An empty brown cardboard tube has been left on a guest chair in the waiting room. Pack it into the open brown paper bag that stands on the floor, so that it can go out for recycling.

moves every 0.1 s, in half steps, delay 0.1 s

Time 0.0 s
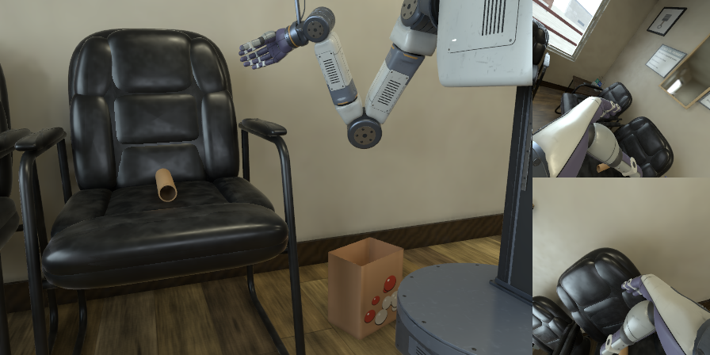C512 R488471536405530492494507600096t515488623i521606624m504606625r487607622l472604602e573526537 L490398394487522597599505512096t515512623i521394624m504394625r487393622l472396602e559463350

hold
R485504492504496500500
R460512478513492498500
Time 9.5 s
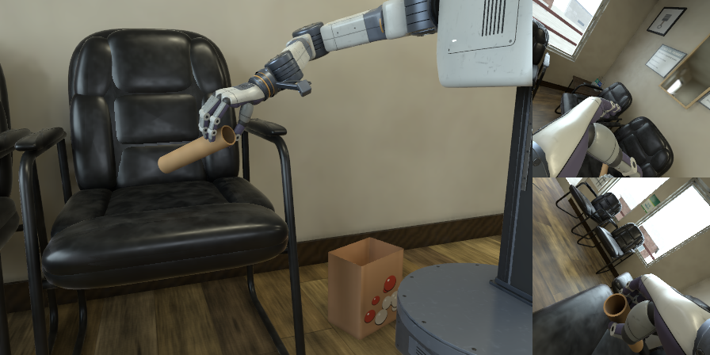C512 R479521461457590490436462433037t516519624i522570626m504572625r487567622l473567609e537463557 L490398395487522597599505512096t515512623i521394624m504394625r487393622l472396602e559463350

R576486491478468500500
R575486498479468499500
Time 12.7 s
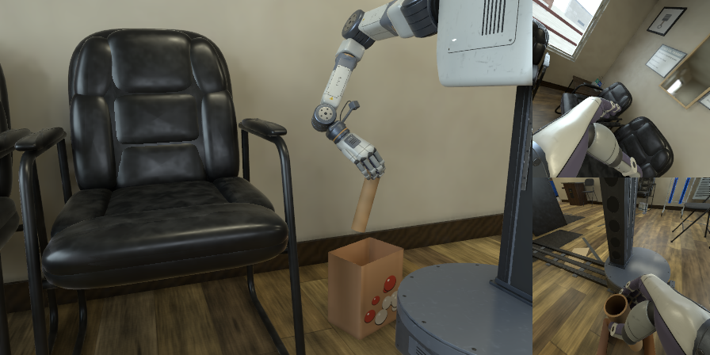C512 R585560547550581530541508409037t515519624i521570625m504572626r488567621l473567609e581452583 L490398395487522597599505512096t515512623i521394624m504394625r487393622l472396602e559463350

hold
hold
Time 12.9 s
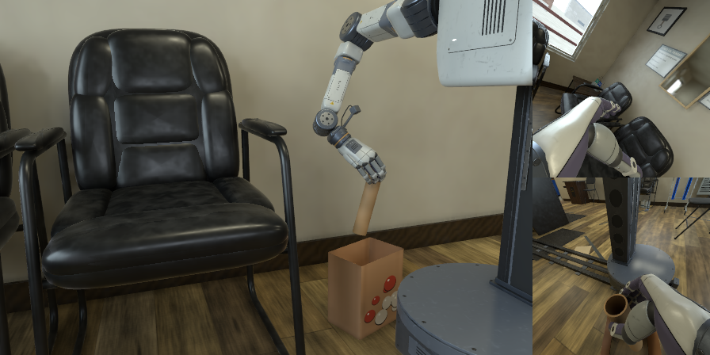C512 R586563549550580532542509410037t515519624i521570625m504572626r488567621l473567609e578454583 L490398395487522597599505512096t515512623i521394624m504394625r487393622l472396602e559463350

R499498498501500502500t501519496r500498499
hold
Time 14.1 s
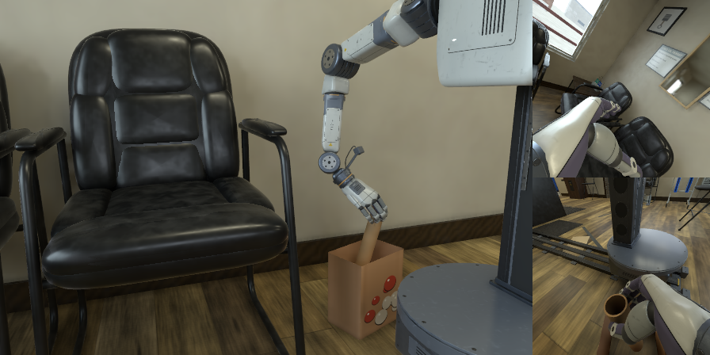C512 R590598553549581531542509410037t515519624i521570625m504572626r488567621l473567609e562477573 L490398394487522597599505512096t515512623i521394624m504394625r487393622l472396602e559463350

R499598498e486590446
R499590498
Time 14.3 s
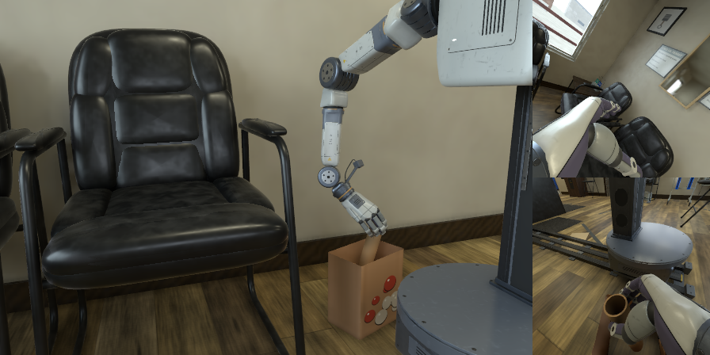C512 R590609552549581532542510410037t515519624i521570625m504572626r488567621l473567609e560487568 L490398395487522597599505512096t515512623i521394624m504394625r487393622l472396602e559463350

R498582501
R501570502
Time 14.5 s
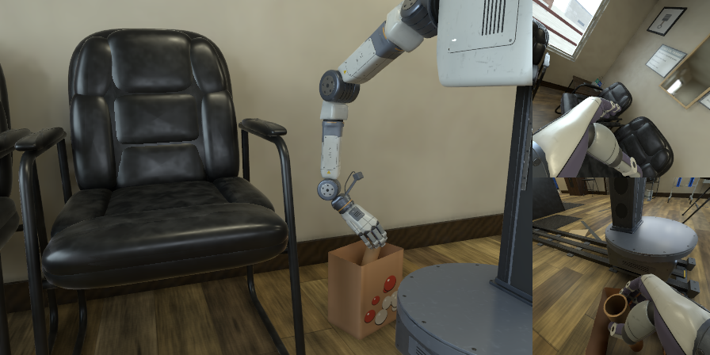C512 R589618552549581532542510410037t515519624i521570625m504572626r488567621l473567609e559496562 L490398394487522597599505512096t515512623i521394624m504394625r487393622l472396602e559463350

R498560501
R498550501
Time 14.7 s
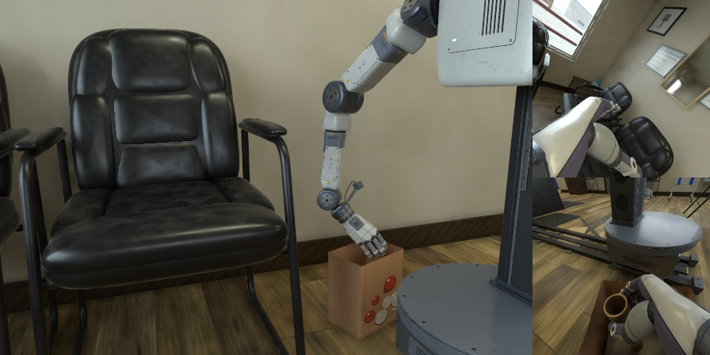C512 R590625552549581532542510410037t515519624i521570625m504572626r488567621l473567609e561504557 L490398395487522597599505512096t515512623i521394624m504394625r487393622l472396602e559463350

R500544500
R500538500
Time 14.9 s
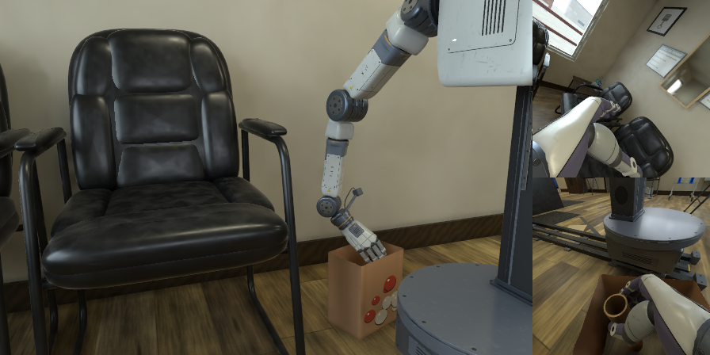C512 R589631552549581532542510410037t515519624i521570625m504572626r488567621l473567609e563511552 L490398394487522597599505512096t515512623i521394624m504394625r487393622l472396602e559463350

R499530498
R500516500t502519496m501493498r500499500
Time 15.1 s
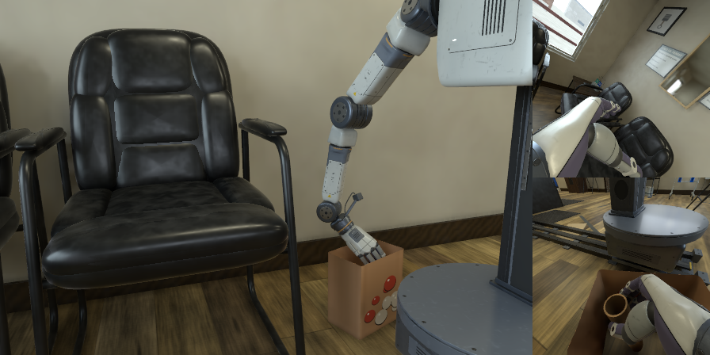C512 R589634552549581532542510410037t515519624i521570625m504572626r488567621l473567609e566515548 L490398395487522597599505512096t515512623i521394624m504394625r487393622l472396602e559463350

hold
hold
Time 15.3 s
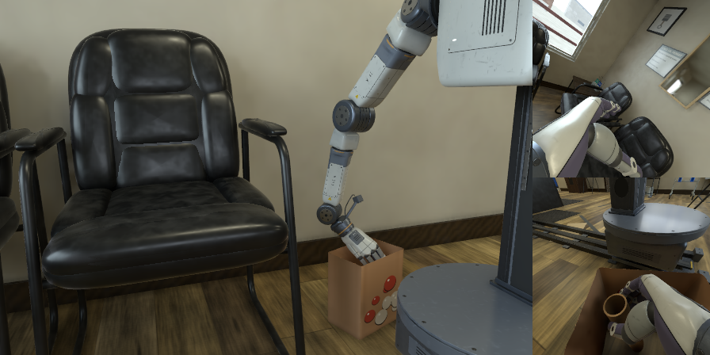C512 R590635552549581532542510410037t516519624i521570625m504572625r488567621l473567609e567518546 L490398394487522597599505512096t515512623i521394624m504394625r487393622l472396602e559463350

hold
Rt500510499i499495499m500497499
Rt499500500i499500500m499500500r500501500
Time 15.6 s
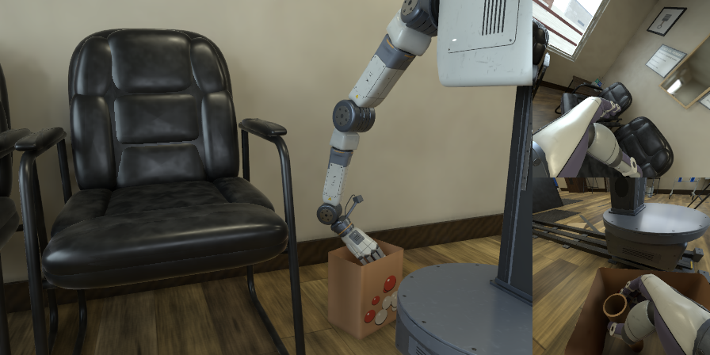C512 R590636552548581532542510410037t516519624i521570625m504572625r488567621l473567609e567518546 L490398394487522597599505512096t515512623i521394624m504394625r487393622l472396602e559463350

Rt500498500i500502500m500502500r500502500l500502500
R497502499t500496500i500504500m500504500r500505500l500505500
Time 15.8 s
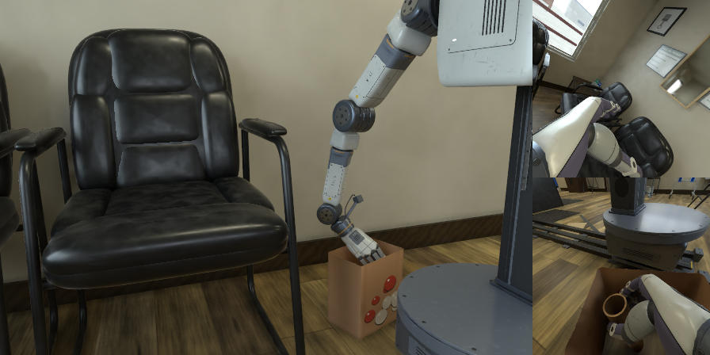C512 R590636552548582532542510410039t516517625i521571625m504573625r488567621l473567609e567518546 L490398394487522597599505512096t515512623i521394624m504394625r487393622l472396602e559463350

Rt500492500i501511500m500510500r500512500l500516500
Rt499493500i500510500r500512500
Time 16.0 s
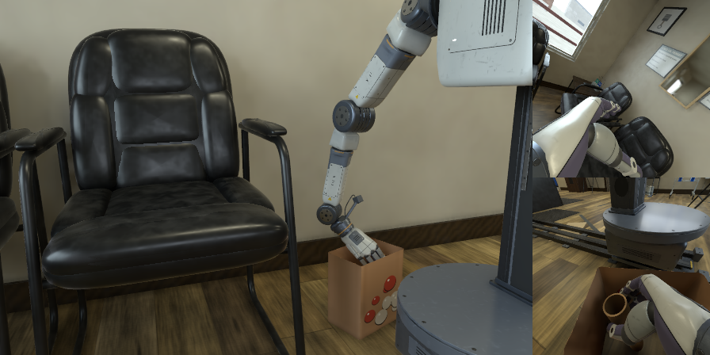C512 R589636552548582532542510410044t516515625i521574625m504575625r488571621l473571609e567518546 L490398395487522597599505512096t515512623i521394624m504394625r487393622l472396602e559463350

Rt499497500r500510500l500510500
Rm500501500
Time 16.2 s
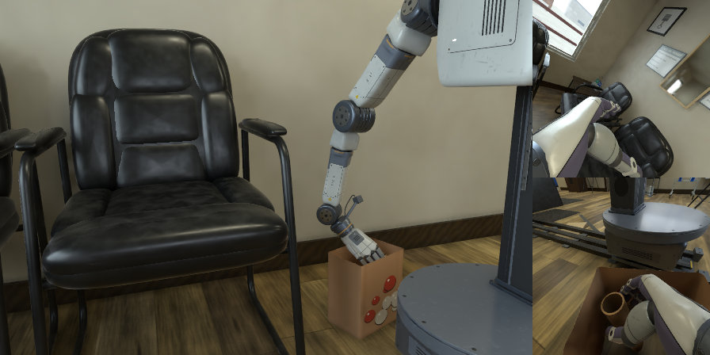C512 R589636552548582532542510410056t516510625i521581625m504582626r488579621l473583609e567518545 L490398394487522597599505512096t515512623i521394624m504394625r487393622l472396602e559463350

hold
hold
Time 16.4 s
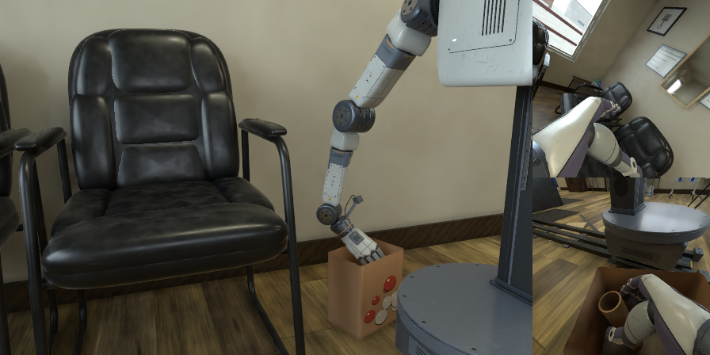C512 R589636552548582532542510410057t516511625i521582625m504583626r488582621l473584610e567518545 L490398394487522597599505512096t515512623i521394624m504394625r487393622l472396602e559463350

R500490500
R500472500
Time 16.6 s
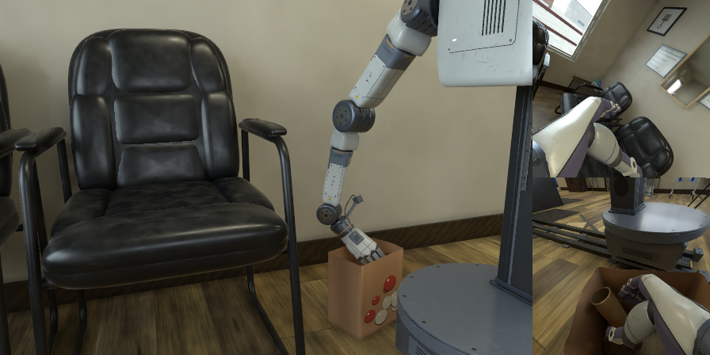C512 R589636552548582532542510410056t515511625i521582625m504582626r488583621l473584610e567518545 L490398394487522597599505512096t515512623i521394624m504394625r487393622l472396602e559463350

R499450503
R499430503
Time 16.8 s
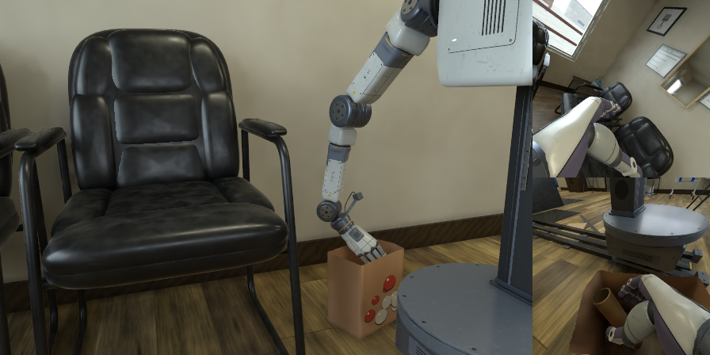C512 R589632552548582532543510410056t515511625i521582625m504582626r488583621l473584610e565515549 L490398395487522597599505512096t515512623i521394624m504394625r487393622l472396602e559463350

R501414502
R502404499
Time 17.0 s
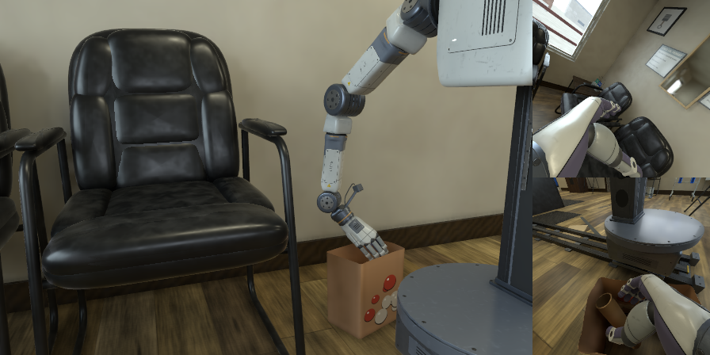C512 R589624553548582532543510410056t515511625i521582625m504582626r488583621l473584610e562507555 L490398395487522597599505512096t515512623i521394624m504394625r487393622l472396602e559463350

R502400499t500489500i500512500m500512500r500512500l500511497
R502398499t500480500i500520500m500523500r500524500l500518493
